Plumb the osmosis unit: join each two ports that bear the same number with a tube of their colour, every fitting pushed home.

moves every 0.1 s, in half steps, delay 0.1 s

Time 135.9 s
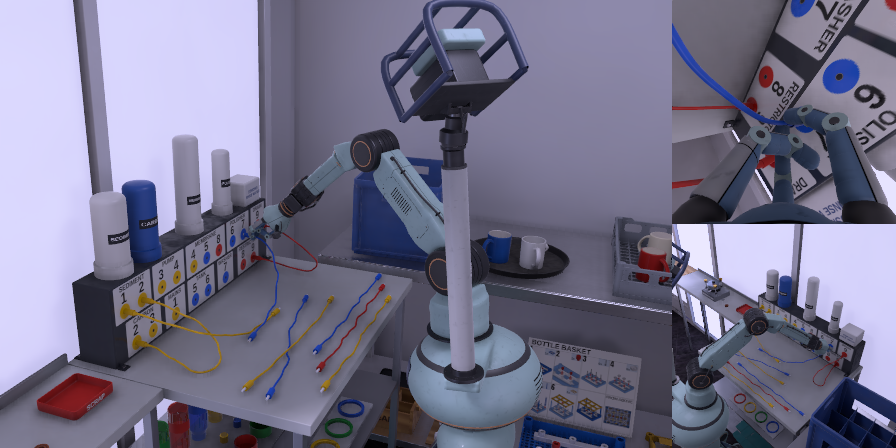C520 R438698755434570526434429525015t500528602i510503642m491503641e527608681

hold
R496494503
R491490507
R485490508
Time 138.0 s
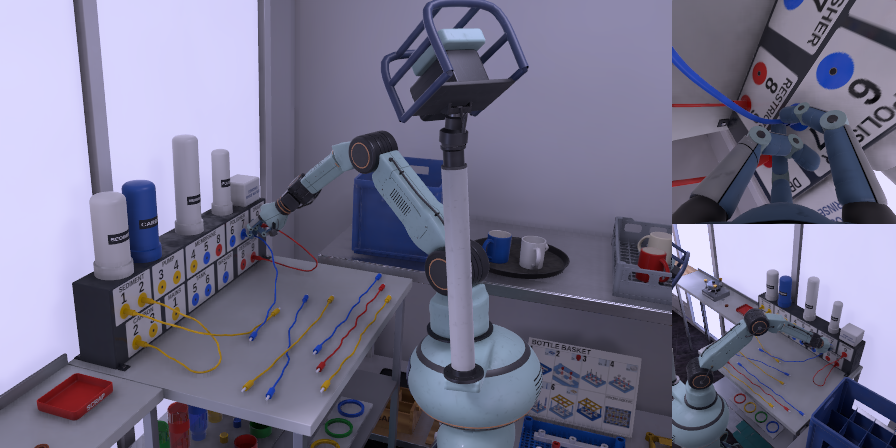C520 R436696756434570526434429525015t500527600i510497640m491498639e526609682

Ri508505502m493504502
Ri507504499m492504499
Rt500500501i508504499
R500502500t500500502i508504499m491504500
Rt500500502i505507504m494506505
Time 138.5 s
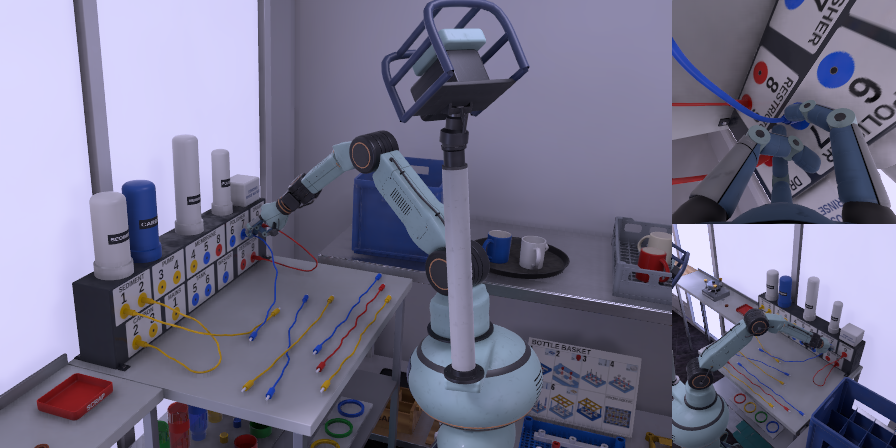C520 R437696756434570526434429525023t500528600i516501640m486501639e527609682

Rt500500502i499505504m500505504
Ri494503503m504504503
Rt500500499i495502503m504503503
Rt500500498i498502503m501502503
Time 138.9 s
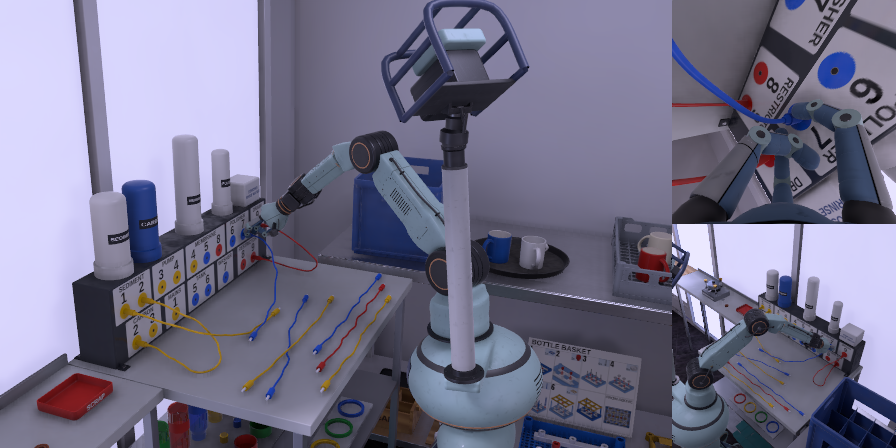C520 R436696756434570526434429525028t500528602i518507643m482507643e527609682

Rm499502503
hold
Rm500500501
Rt500500501
R502494498
R515472490498496498500t500500502
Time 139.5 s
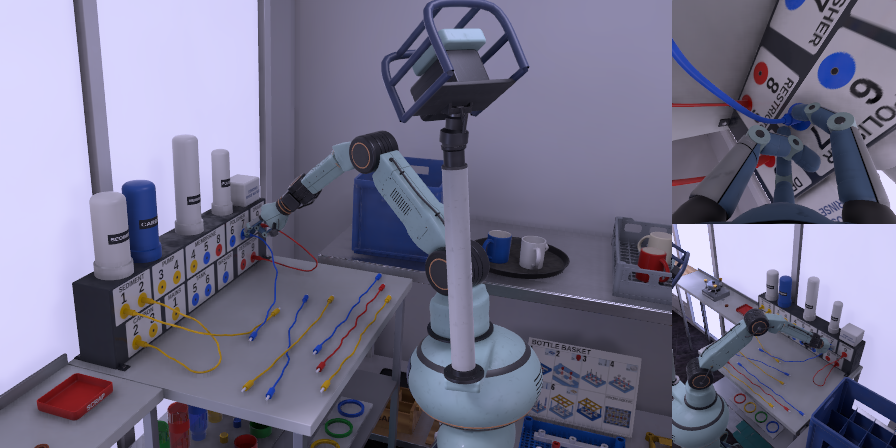C520 R436696756434570526434429525028t500528600i517509646m483510647e527609682

R526450474498488498500
R526456435499468494500
R521480398498450490500
R514506382498442490500
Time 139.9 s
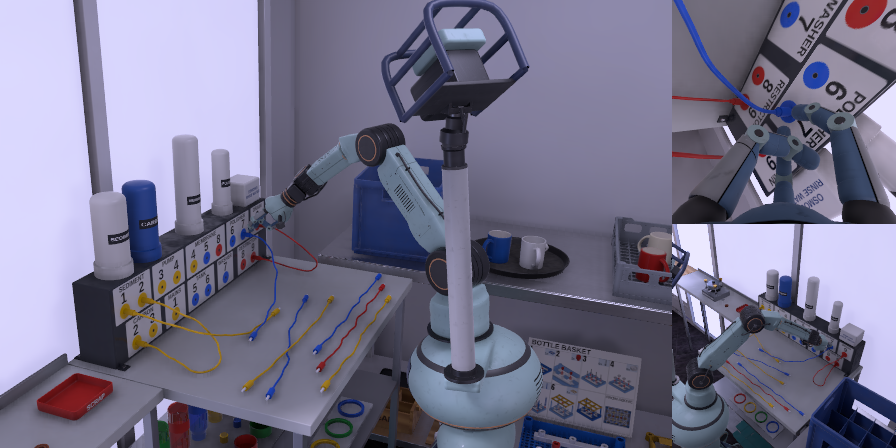C520 R441689748433572517430430517028t500528602i517509646m483509647e531602678

R512526379498440490500
R510538379500440488500
R510542379500440488500
R509544377502438490500
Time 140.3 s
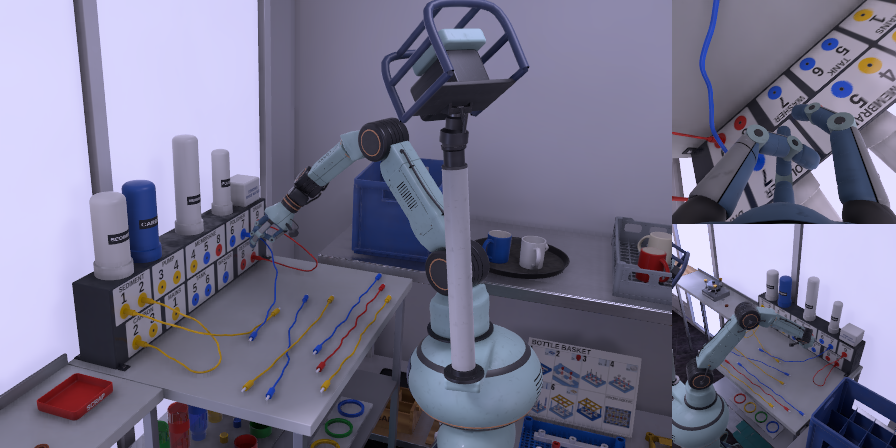C520 R443693722437577489424436485028t500528602i517509646m483509647e532599673

R509546377502438490500
R510546379504440489500
R508544379505440491500
R507542377505440493500
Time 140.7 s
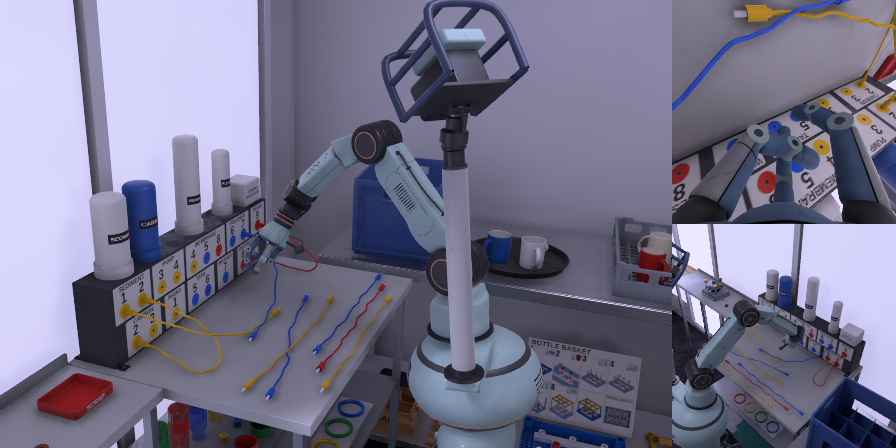C520 R446703694454582466434443450028t500528602i517509646m483509647e527600669

R508542379507440493500
R508542383507442493500
R508538392507448495500
R506532410506458497500
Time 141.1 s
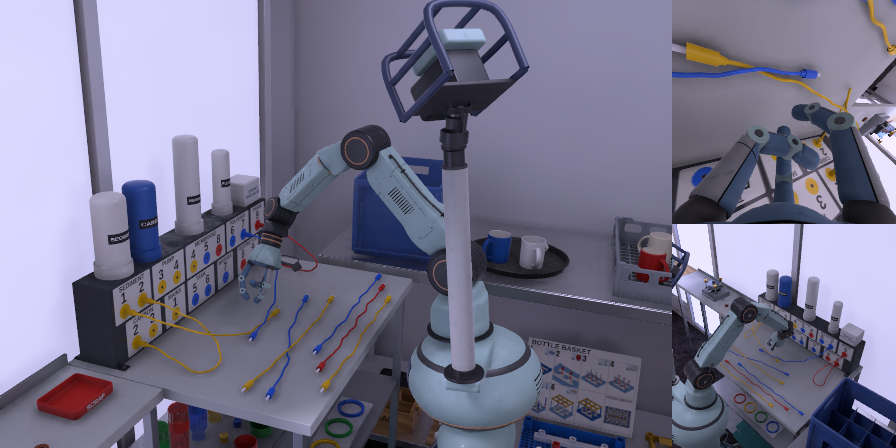C520 R448712667477586455461449423028t500528602i517509646m483509647e519602662

R505524430504470499500
R504514461502484500500
hold
R500500500
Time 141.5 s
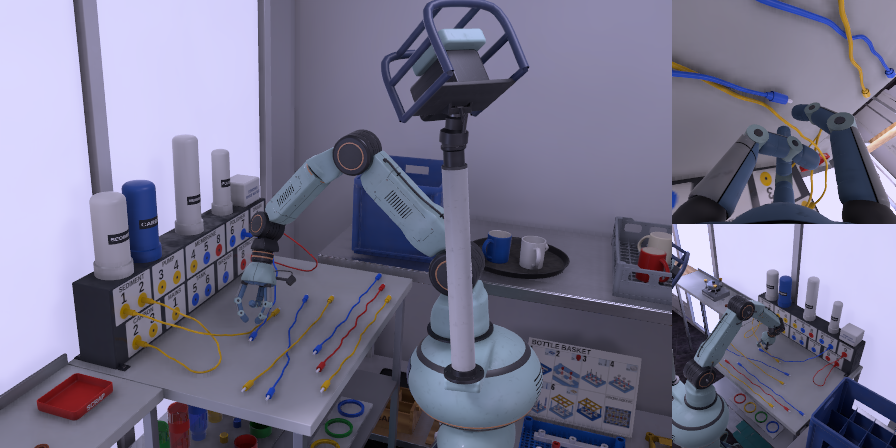C520 R449718652489588454479453414028t500528602i517509646m483509647e515604656

hold
hold
R502516500500504500500
R504532501500506500500
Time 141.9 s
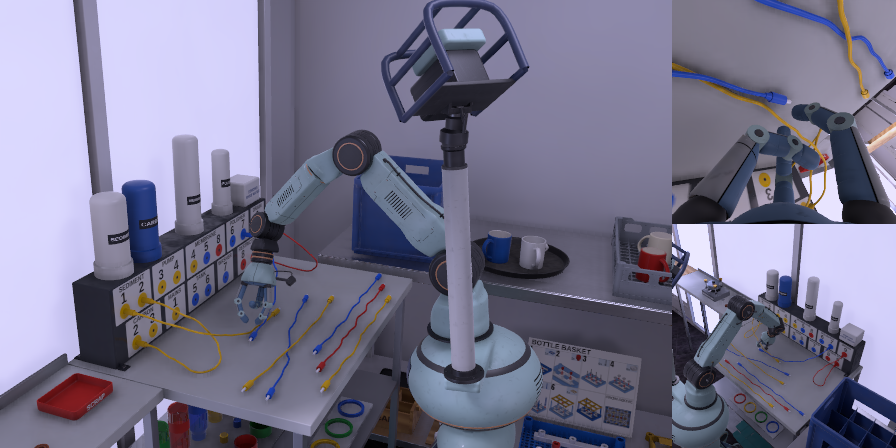C520 R449718652489588454479453414028t500528602i517509646m483509647e515604656

R504538501500506500500
R504536499
R502530500
R500520500
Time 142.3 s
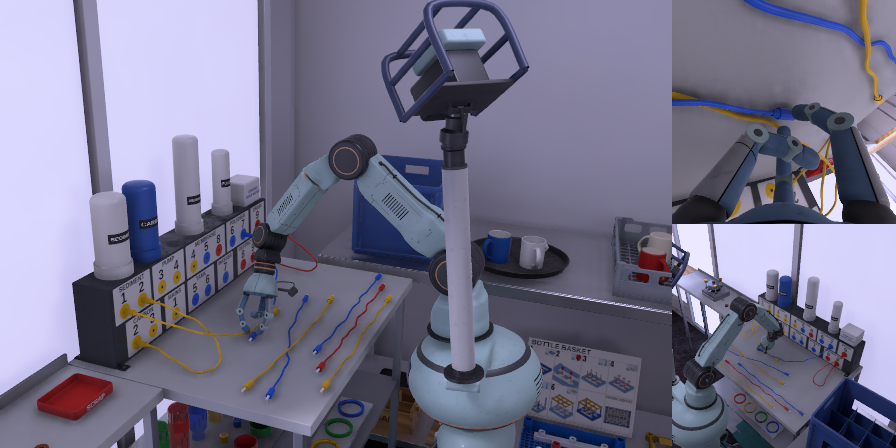C520 R450726652488588454476453415028t500528602i517509646m483509647e513607657

R500510500
hold
hold
hold
hold
